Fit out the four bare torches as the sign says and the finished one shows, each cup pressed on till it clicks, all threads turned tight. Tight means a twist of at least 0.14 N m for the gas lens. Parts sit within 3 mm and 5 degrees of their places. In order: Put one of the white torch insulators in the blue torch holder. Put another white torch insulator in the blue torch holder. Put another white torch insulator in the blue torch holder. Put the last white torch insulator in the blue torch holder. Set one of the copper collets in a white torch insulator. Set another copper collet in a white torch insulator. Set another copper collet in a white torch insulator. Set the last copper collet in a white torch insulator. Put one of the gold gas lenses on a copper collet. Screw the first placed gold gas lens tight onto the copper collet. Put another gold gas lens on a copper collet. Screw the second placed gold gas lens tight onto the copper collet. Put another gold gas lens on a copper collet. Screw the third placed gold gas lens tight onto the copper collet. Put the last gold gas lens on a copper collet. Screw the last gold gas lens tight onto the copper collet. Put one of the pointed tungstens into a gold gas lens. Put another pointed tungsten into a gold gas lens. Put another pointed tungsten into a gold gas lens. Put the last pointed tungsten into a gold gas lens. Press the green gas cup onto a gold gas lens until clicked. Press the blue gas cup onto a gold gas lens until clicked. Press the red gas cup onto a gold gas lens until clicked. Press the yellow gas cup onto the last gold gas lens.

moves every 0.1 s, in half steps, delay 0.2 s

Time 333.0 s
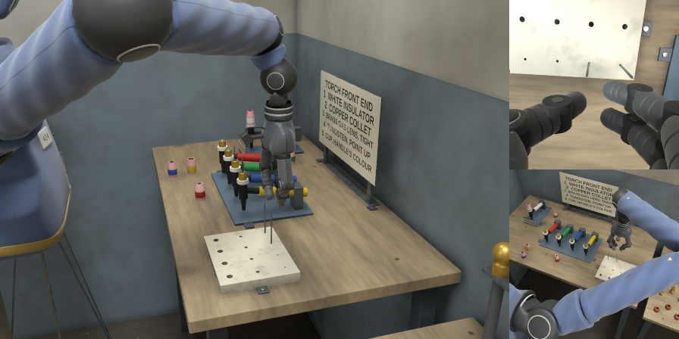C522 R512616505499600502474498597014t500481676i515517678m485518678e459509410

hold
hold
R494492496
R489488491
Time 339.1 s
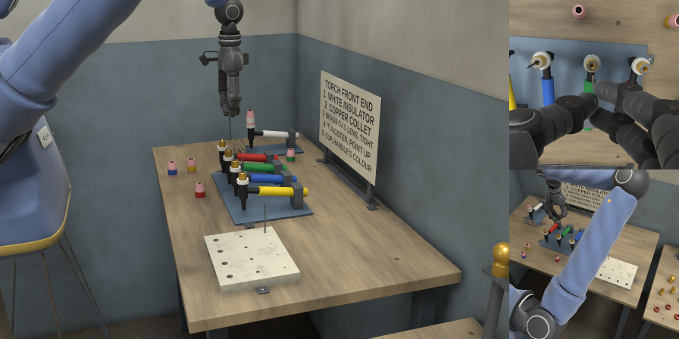C522 R481591591498600504474495596000t500493676i515509678m485506677e467480480

R494524499e512516495
R496522502e510512501
R496526504e512514503
R498530502
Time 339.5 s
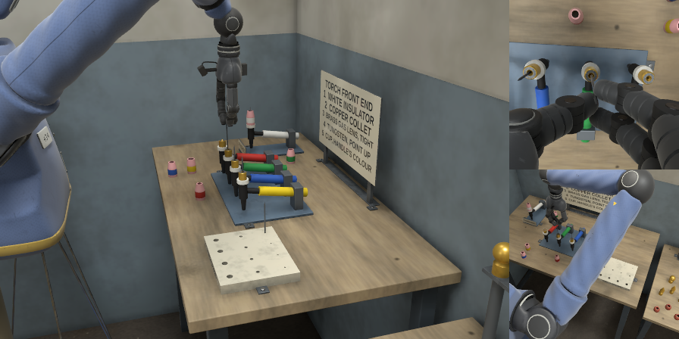C522 R481597590497600506474494596000t500493676i515509678m485506677e470483479

R498536500
R498538500
R498538502
R498534502
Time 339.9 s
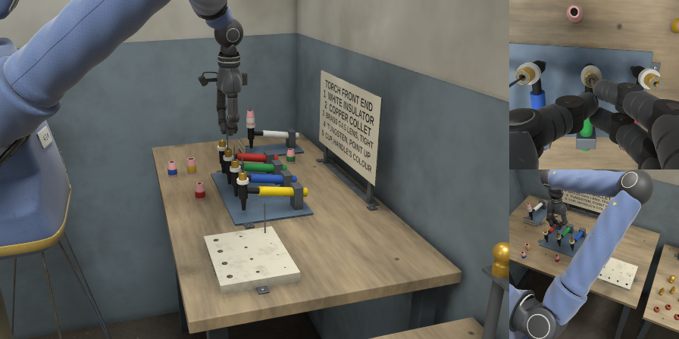C522 R480605590497600506474494596000t500493676i515509678m485506677e473487480

R496526502
R496518502e508508503
Rt500503499i500497499m500498499
Rt500502500m500499500
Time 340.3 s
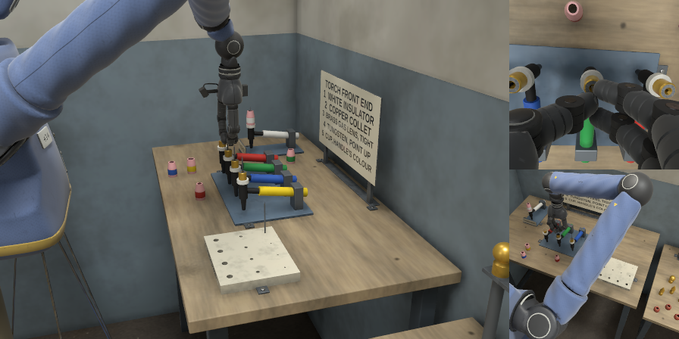C522 R481611590497600506474493596000t500493676i515509678m485506677e476490481

hold
Rt500502499i500498499
hold
Rt500501500i500499500m500499500
Rt500499500i500501500m500501500
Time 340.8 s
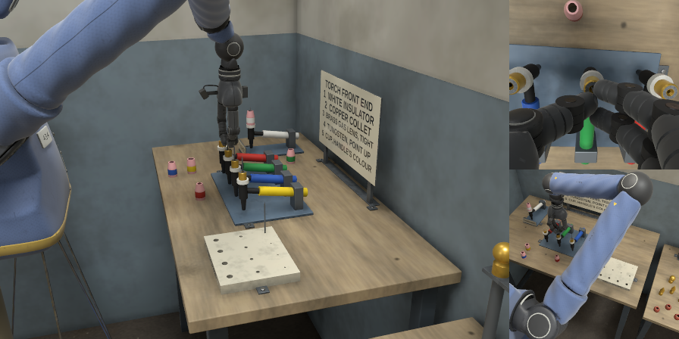C522 R481612590497600506474493596000t500492677i515509678m485506678e476490481

Rt500498500i500502500m500502500
Rt500496500i500504500m500504500
Rt500495500i500505500m500505500
Rt500489500i500508500m500509500
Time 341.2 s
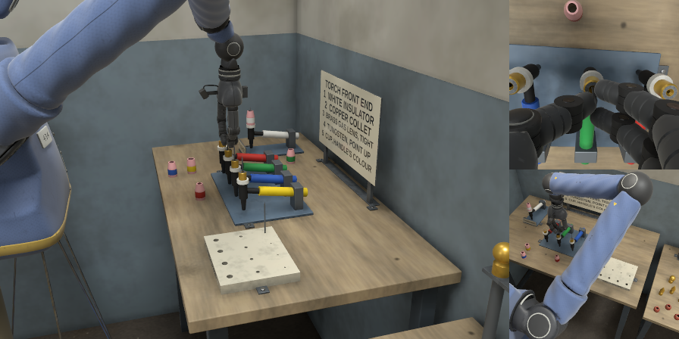C522 R480612591497600506474493596000t500490677i515510678m485508678e476490481

Rt500492500i500505500m500508500
Rt500495500
Ri500501500
R498496500
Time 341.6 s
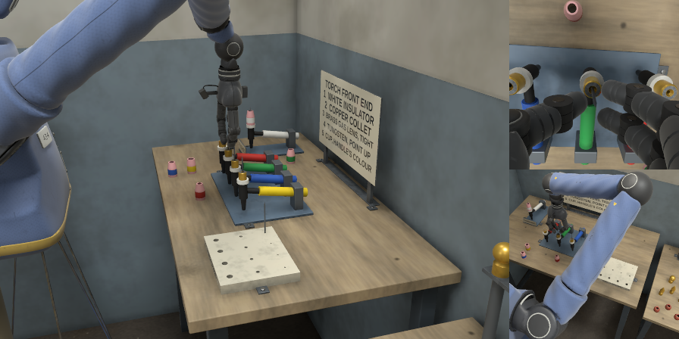C522 R480612591497600506474493596013t500481677i515517678m485516678e476490481

R498484500
R498466502
R498448502
R498438498
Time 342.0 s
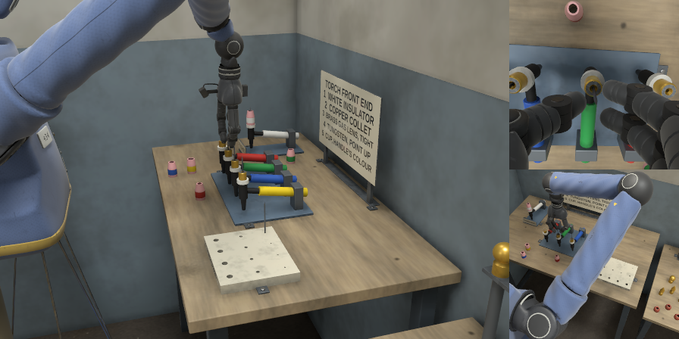C522 R481610590497600506474493596014t500481677i515517678m485517678e475489481

R504442482e476474474
R511454463e478480458
R522468436e483490438
R529480414498500500500e485498422
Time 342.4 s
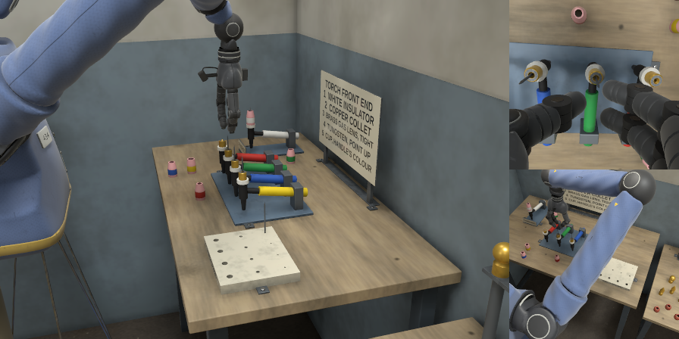C522 R481598588497600506474493596014t500481677i515517678m485517678e471484477

R532490404e485504416
R532498402e485510418
R532504404496500498500e487512423
R532508404e486514425
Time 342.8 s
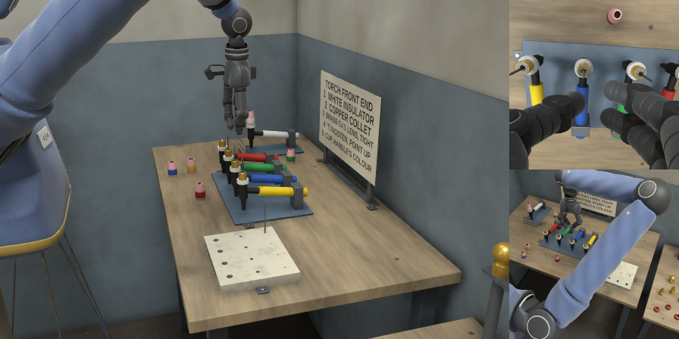C522 R488595569497600506474493596014t500481677i515517678m485517678e467483461

R530510404e484518426
R530514404e484522426
R530520406496500498500e486524431
R532524406e488526435
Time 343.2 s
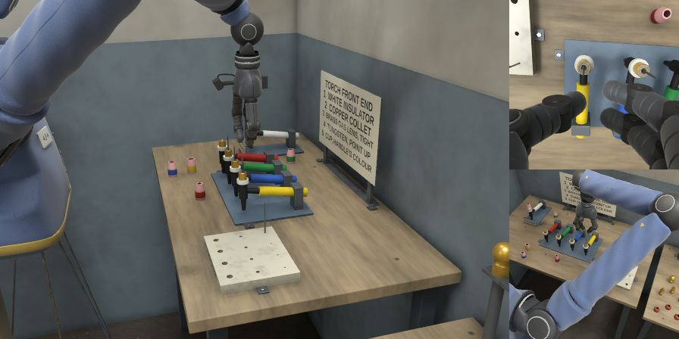C522 R495597548498600505474495596014t500481677i515517678m485517678e463486444

R530532408e487530437
R528538412
R525548422496500498500
R519554437
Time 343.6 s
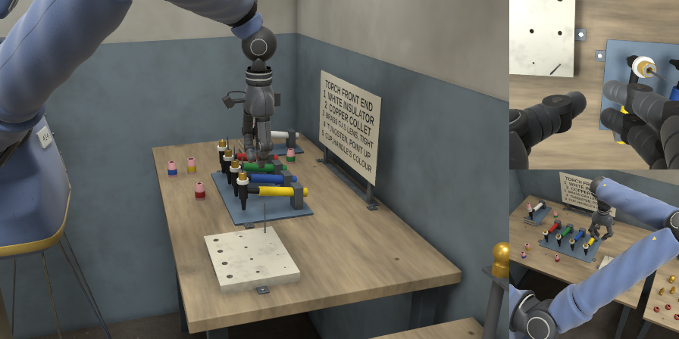C522 R502604527498600504474496596014t500481677i515517678m485517678e459491429

R511548461
R506534482e507520489
R500518496e504508498
R498504502
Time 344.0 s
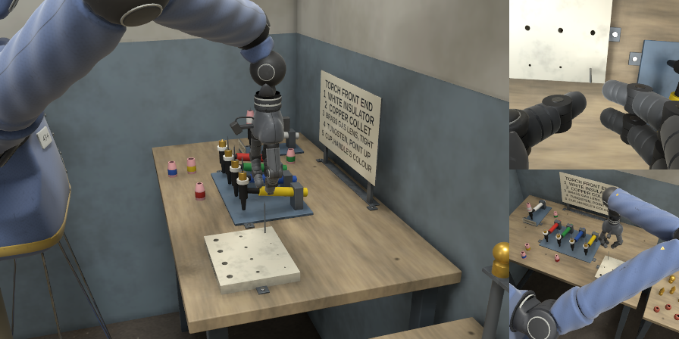C522 R506615515499600503474497596014t500481677i515517678m485517678e459499419

hold
hold
R498514502
R496530502
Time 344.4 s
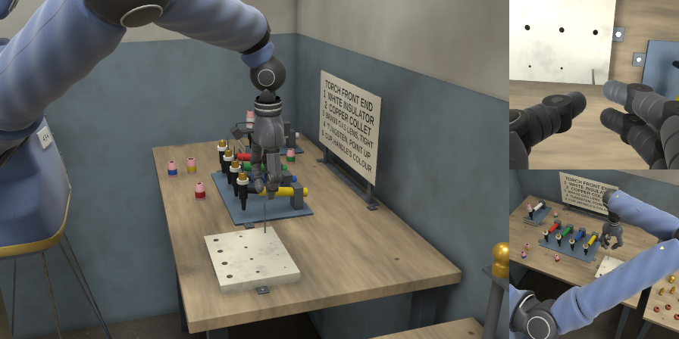C522 R506616515499600502474497596014t500481677i515517678m485517678e459500419

R496540502
R498538502t500505500i500496500m500496500e519534494
R498534502t500506500e519534494
R498528502i500496500m500495500
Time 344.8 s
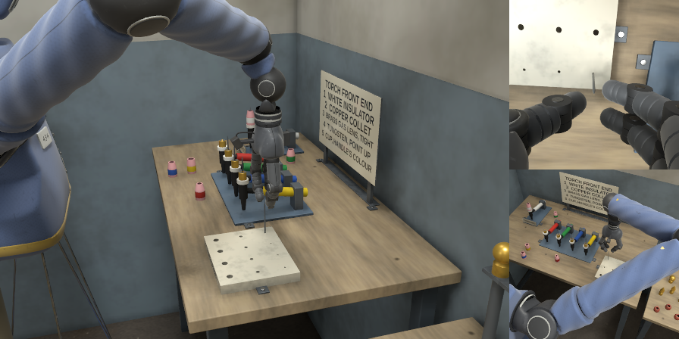C522 R506624515499600502474498596013t500481677i515517678m485517678e463505419

R496516502t500506500i500496500m500495500
Rt500506500i500496500m500495500
Ri500496500m500495500
Ri500495500m500495500
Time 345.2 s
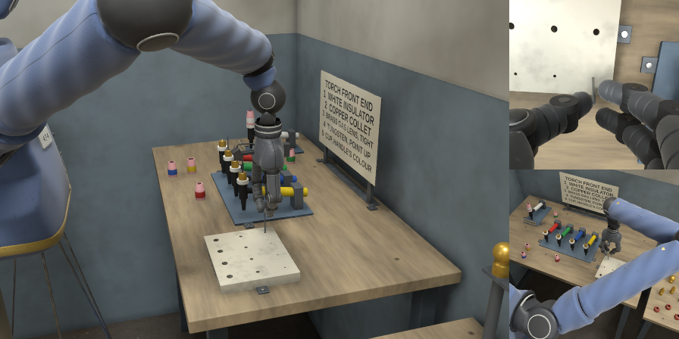C522 R506629515499600502474497596002t500488677i515512678m485512678e465507419

R498498500t500502499i500499500m500499500
Rt500505498i500497499m500498499
Rt500506497
Ri500496498m500497499
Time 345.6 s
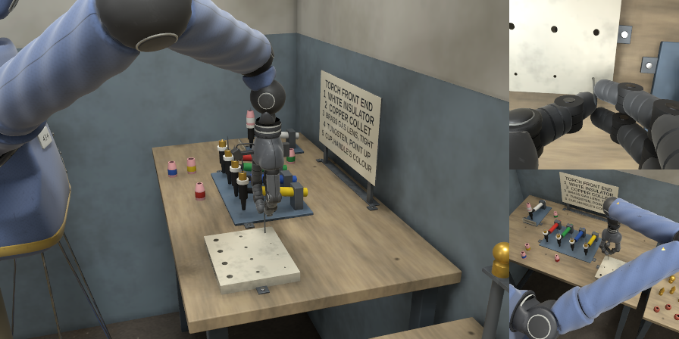C522 R506629515499600502474497596000t500491677i515510678m485508678e464508419

Rt500504498
hold
hold
R498480502
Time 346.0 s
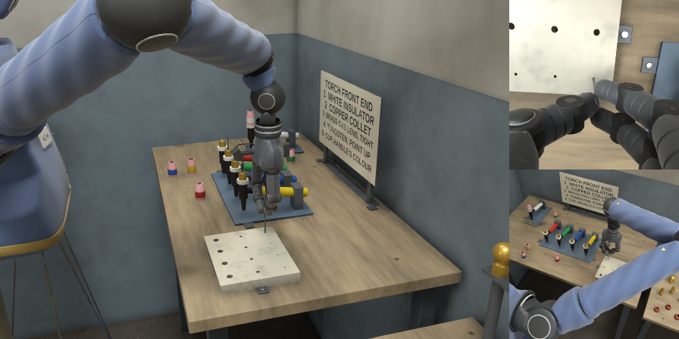C522 R506629515499600502474497596000t500493676i515509678m485507678e464508419

R498462502
R498436502
R496418504e476466498
R495402514e473454508
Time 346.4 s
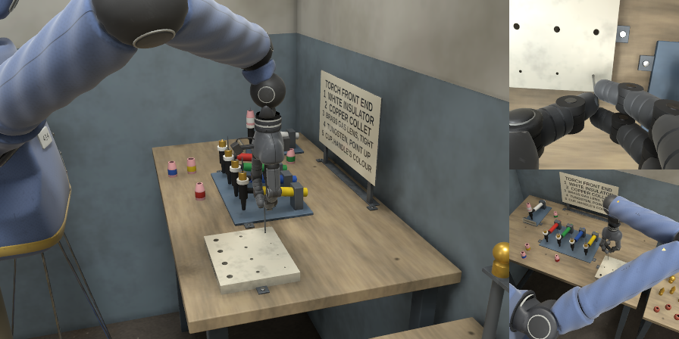C522 R506622515499600503474497596000t500493676i515509678m485507678e462505418

R492394527e476450520
R486396545e483450533
R481404561e490450545
R476418574e497452556
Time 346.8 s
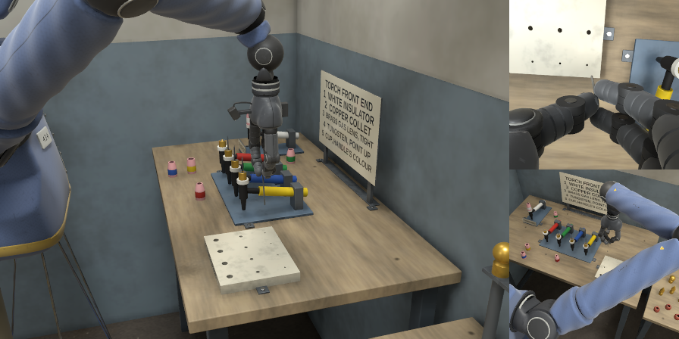C522 R505603519500600503474497596000t500493676i515509678m485507678e458497420

R473428586e503456562
R470440594e508462569
R470448598e510466573
R467458602e512472575
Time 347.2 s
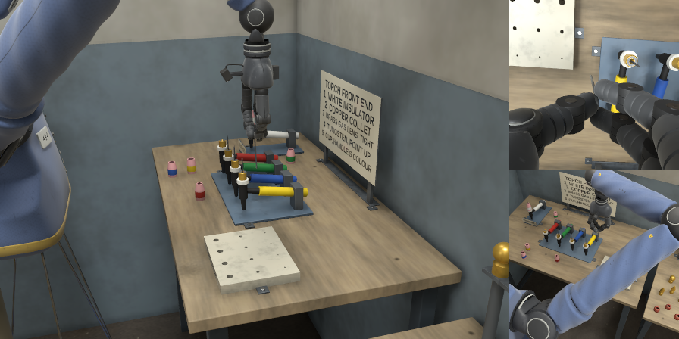C522 R500585538499600502474498596000t500493676i515509678m485507678e457483436

R467466604e511476577
R467472606e513480581
R465478607e515484584
R465486607e515490584
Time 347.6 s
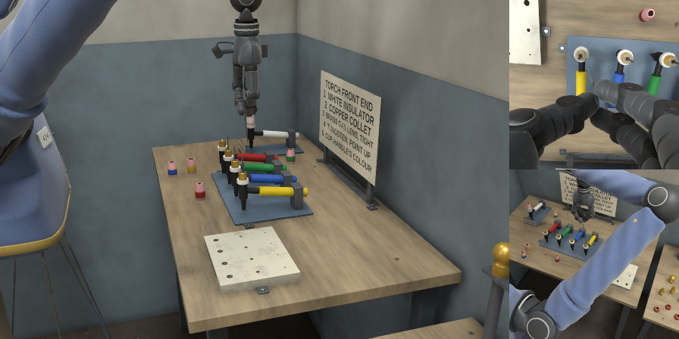C522 R494578557499600502474498596000t500493676i515509678m485507678e458478449

R465492607e515494586
R465496607e515498588
R465502607e514502590
R465512607e516508592
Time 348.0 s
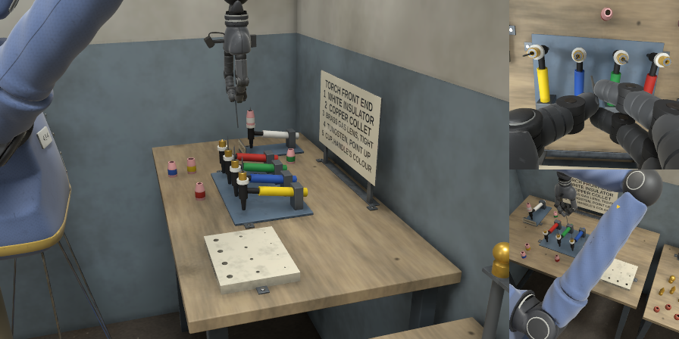C522 R486576583499600502474498596000t500493676i515509678m485507678e461474474

R467520606e516512592
R468532598e519520586
R473542584e520526576
R481544557
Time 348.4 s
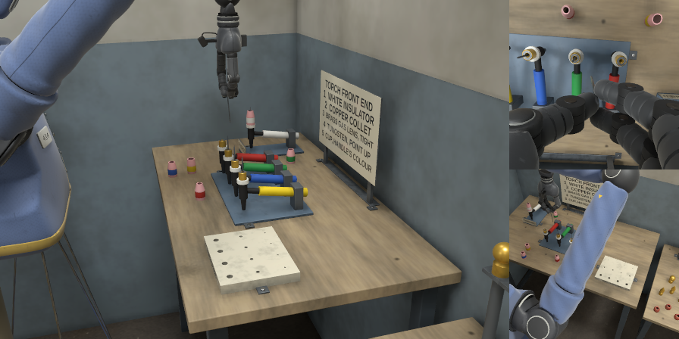C522 R481579603499600502474498596000t500493676i515509678m485507678e463474490

R489536529
R493520507
hold
hold
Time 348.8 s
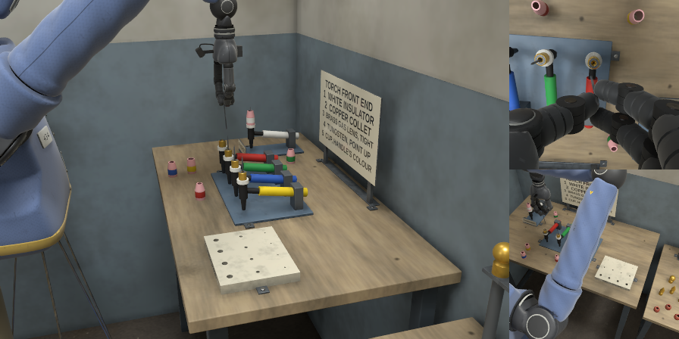C522 R477589613499600502474498596000t500493676i515509678m485507678e467479503

hold
R490512501504500502500t500503499i500495498
R484526497505500506500
R486532495505500506500
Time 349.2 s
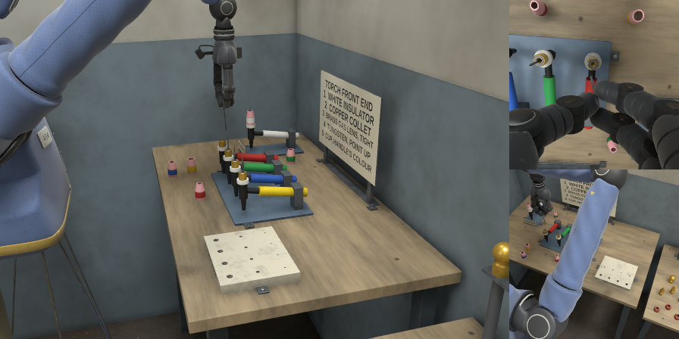C522 R477589613499600503474497596000t500493676i515509678m485507678e467479502

R490530497504500504500
R494524501
R494522501
R496524502e509512507
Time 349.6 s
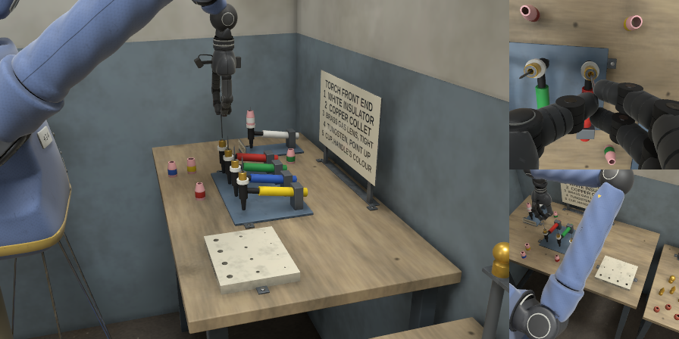C522 R475595612495600506474493596000t500493676i515509678m485507678e472485499

R498530502e509514507
R498536502
R498540500
R498538500
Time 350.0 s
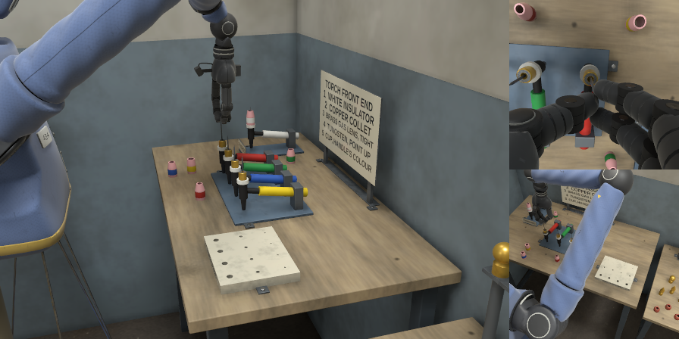C522 R475602612495600506474493596000t500493676i515509678m485507678e474487500

R498534502
R496526502
R496516502
R498506502
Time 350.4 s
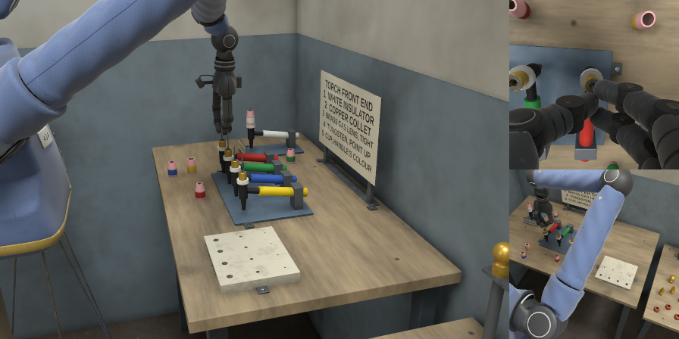C522 R475610612495600506474493596000t500493676i515509678m485507678e477493501

R498500502
hold
hold
hold
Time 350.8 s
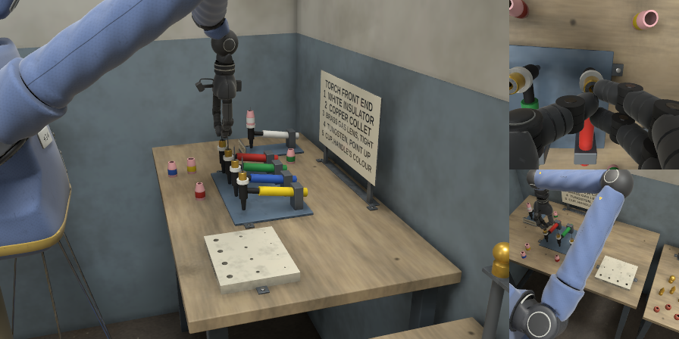C522 R475612612495600506474493596000t500493676i515509678m485507678e478494501

hold
Rt500502499i500498499m500499499
Rt500501500i500499500m500499500
Rt500498500i500502500m500502500
Rt500497500i500503500m500503500
Rt500496500i500504500m500505500
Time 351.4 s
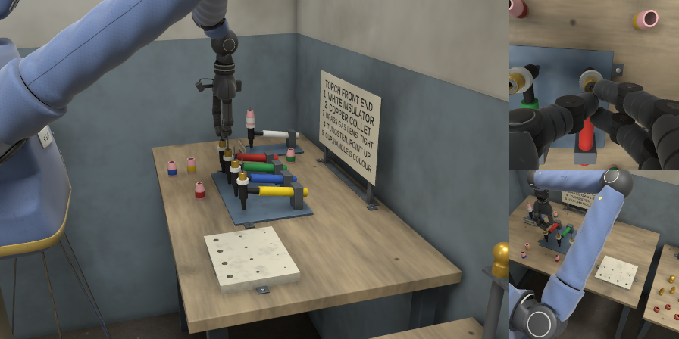C522 R475612612495600506474493596000t500492676i515509678m485507678e478494501

Rt500490500i500508500m500509500
Ri500506500
hold
hold
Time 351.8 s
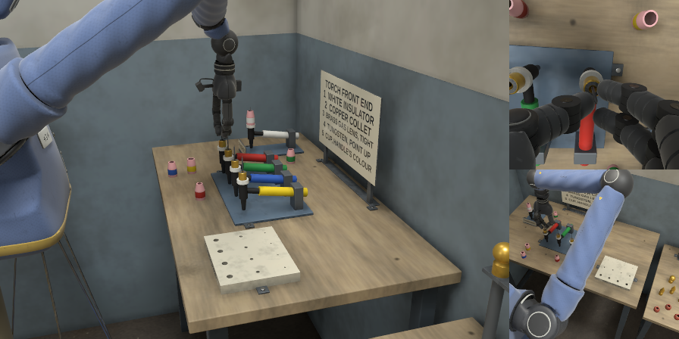C522 R475612612495600506474493596002t500488676i515513678m485511677e478494501

Rm500502500
R498490500
R498472500e490484497
R498454502e484476497
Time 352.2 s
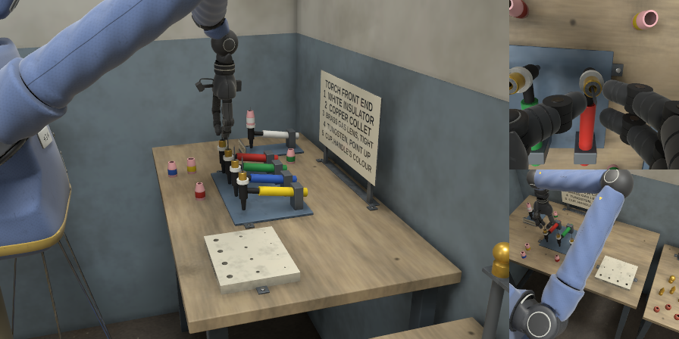C522 R475611612495600506474493596014t500481676i515517678m485517678e478494501

R496442502e480472494
R505460506t500491500i500509500m500509500
R521494516t500488500i500512500m500511500
R542524530498500500500
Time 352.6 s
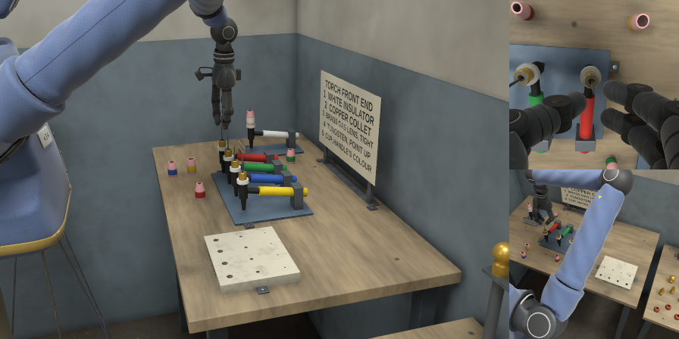C522 R475601612495600506474493596016t500480676i515518678m485519678e474488500

R564536544496500498500
R580536553e506524573
R583534557496500496500
R583532557
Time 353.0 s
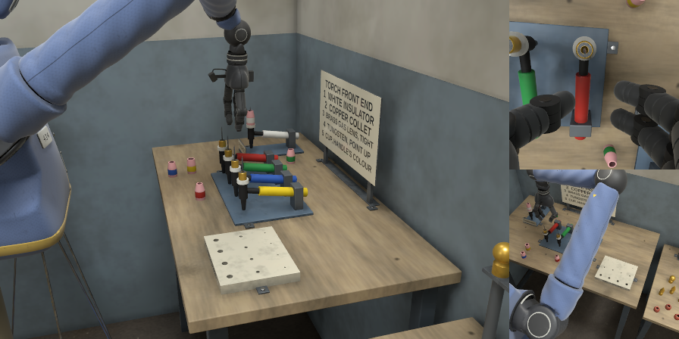C522 R489608621495600504474494596037t500469676i515529678m485528678e476493511

R585532558499500494500
R588534556497502494500e495536586
R588534556497500494500e490538591
R583534557499500494500e492546590
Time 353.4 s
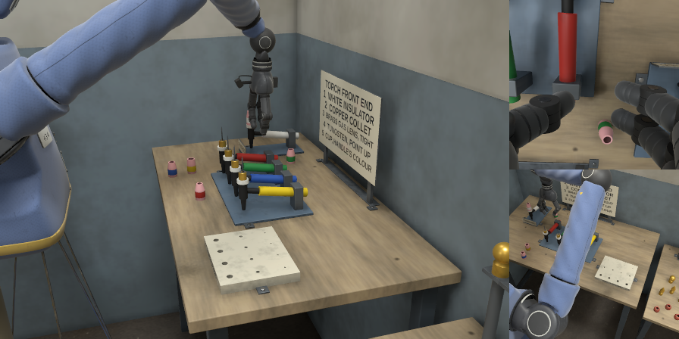C522 R508616632497600502474497597037t500469676i515529678m485529678e476500528

R580536553499500494500e492552588
R564534544
R544532530
R523520514
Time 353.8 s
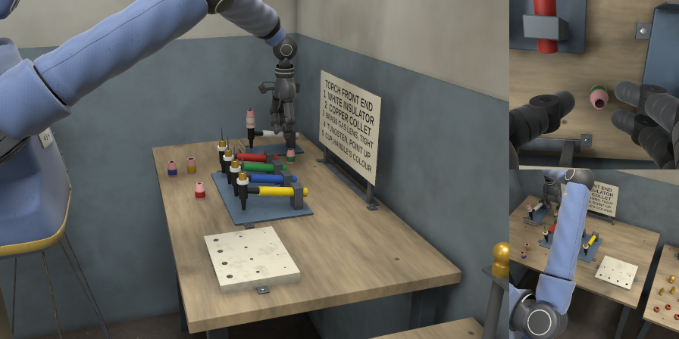C522 R525624643499600500474500596037t500469676i515529678m485529678e474509546

R506508504
hold
hold
hold
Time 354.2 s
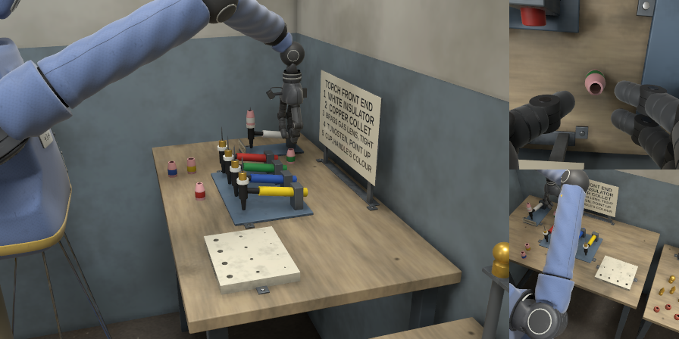C522 R528627645500600500474500597037t500469676i515529678m485529678e475512549

R500512502
R500526500
R498540500
R498544500
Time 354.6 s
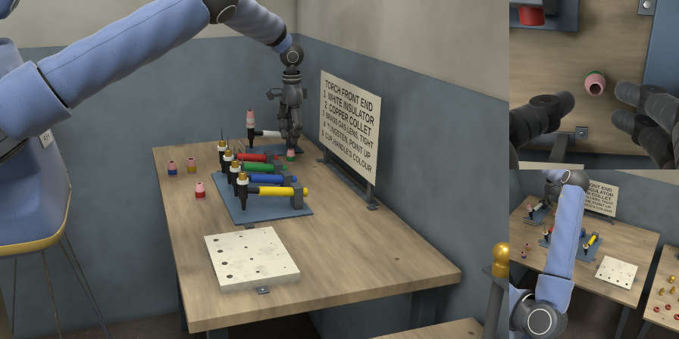C522 R528629645500600500474500597037t500469676i515529678m485529678e476514549

R498540500
R498532500t500504500i500496500m500497500
R496528502t500505500m500496500
R496522502i500496500
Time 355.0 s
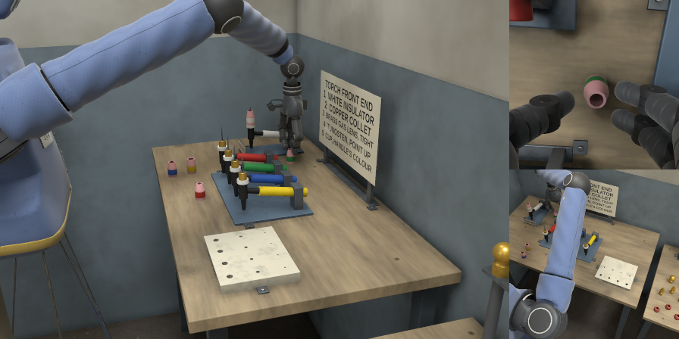C522 R528638645500600500474500597036t500470676i515529678m485528678e478519549

R498512500t500505500i500496500m500496500e499510512
Rt500505500i500496500m500496500e497504510
Ri500496500
Rt500505500i500496500m500496500
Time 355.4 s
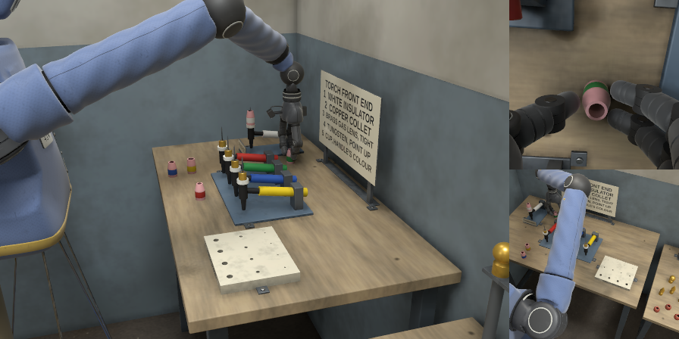C522 R528642645500600500474500597025t500476676i515524678m485523678e478520549

Rt500505500i500496500m500496500
Rt500499500i500499500
Rt500499500i500501500m500500501
Rt500506498i500496499m500497499
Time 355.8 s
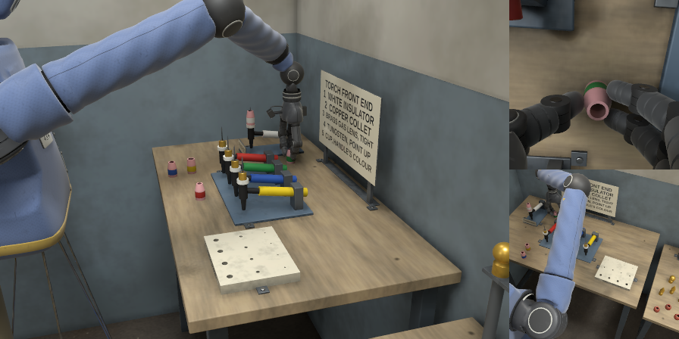C522 R528642645500600500474500597019t500479677i515521678m485520678e478520549

Rt500513496i500492498m500494498
hold
Ri500491497m500493497
Ri500490497
R498496502t500510496m500492497
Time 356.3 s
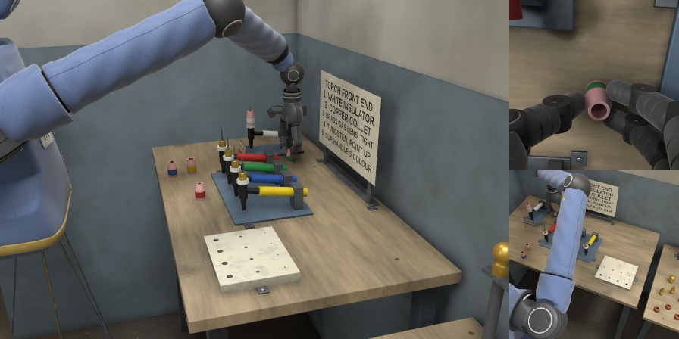C522 R528642645500600500474500597017t500481676i515521678m485520678e478520549

R498482502m500493498
R496464500t500511496
R489440491i500489497
R480424480i500489496m500492497
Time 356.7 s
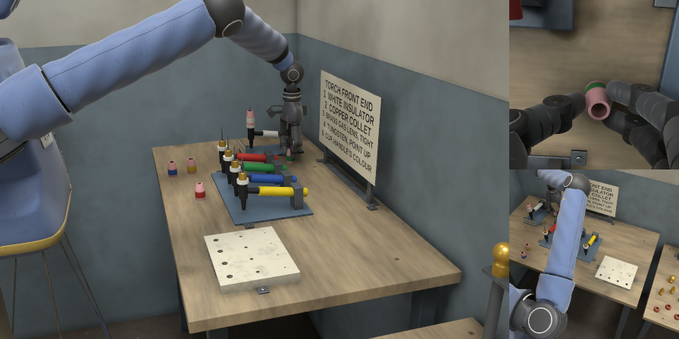C522 R528641645500600500474500597016t500481676i515521678m485519677e478520549

R469416465
R458416454t500512495i500488496m500491497e490438449
R450424446t500514495m500491497
R445432439
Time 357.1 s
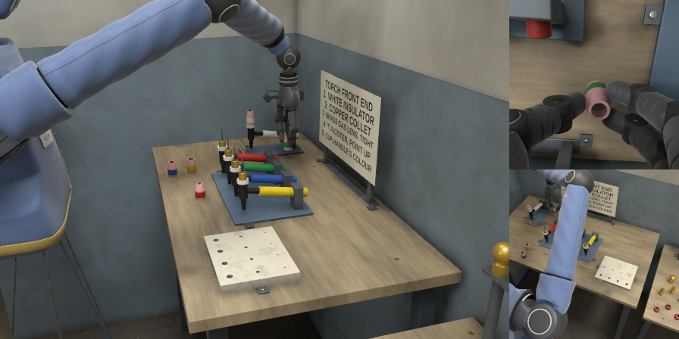C522 R524624639501600501474500597016t500481676i515520678m485519677e476506539

R441438435i500488495
R440442433i500487495e492452427
R438446432e490454427
R436452430e490460427
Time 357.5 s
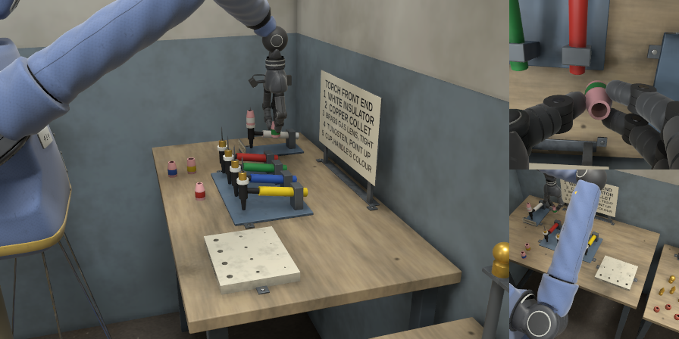C522 R513612628501600501474499597015t500482676i515521678m485519677e475497526

R434456430
R434458428
R432462426
R432466426e486476425
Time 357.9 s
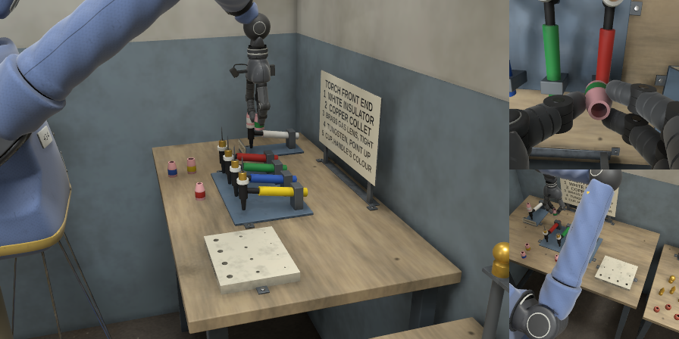C522 R500601613501600501474499597015t500482677i515520678m485519677e472487508

R434472430e484478428
R437478434e488484433
R452492452
R469502469
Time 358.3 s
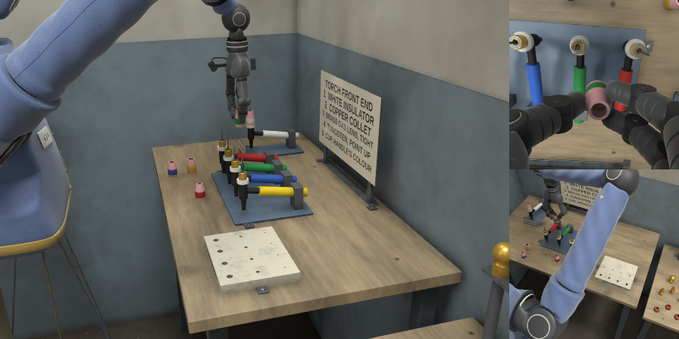C522 R486594597501600501474499597015t500482677i515520678m485519677e469481490

R485506487
hold
R496498502
hold
